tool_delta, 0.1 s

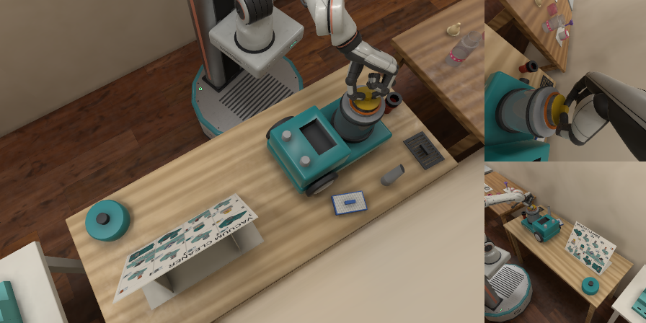R 339 875 501, 7 83 -56, 99 -2 10, 7, tips 25 46 155, 26 84 157, 9 64 89, -15 61 80, -31 59 72. Base. Camera 1133, -4 94 34, 100 4 0

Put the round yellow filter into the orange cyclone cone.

R505500510500500500493t501505498i501495498m500499500r500501500l501500501 B500500500
